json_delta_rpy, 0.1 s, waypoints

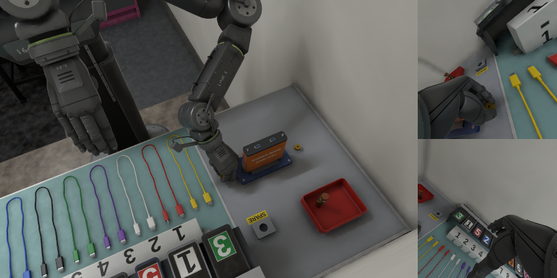R 469 75 379, 0 0 -100, 100 0 0, 81, tips 13 -10 103, 18 89 104, 3 90 105, -11 90 102, -24 88 86. L 488 273 18, 0 0 -100, -94 -34 0, 8, tips 13 -27 104, 20 -47 106, 5 -49 106, -8 -34 53, -17 -33 48. Base. Camera 805 147 774, -50 16 -85, 39 92 -6

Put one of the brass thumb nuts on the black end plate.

{"right": {"position": {"x": -0.7, "y": 0.0, "z": 0.3}, "rotation": {"roll": 0.1, "pitch": -0.1, "yaw": 0.0}}, "left": {"position": {"x": 0.1, "y": 4.7, "z": 47.0}, "rotation": {"roll": 0.0, "pitch": 0.1, "yaw": -0.1}, "grip": 0.00, "thumb": {"thumb_x": 1.7, "thumb_y": -15.0, "thumb_z": -4.7}, "index": {"index_x": -1.9, "index_y": 7.9, "index_z": -2.6}, "middle": {"middle_x": 0.3, "middle_y": 7.0, "middle_z": -3.2}, "ring": {"ring_x": 0.0, "ring_y": -0.1, "ring_z": -1.6}, "little": {"little_x": 0.1, "little_y": -0.4, "little_z": -2.6}}, "base": {"forward": -0.3, "left": 0.2, "turn_left": 0.0}}
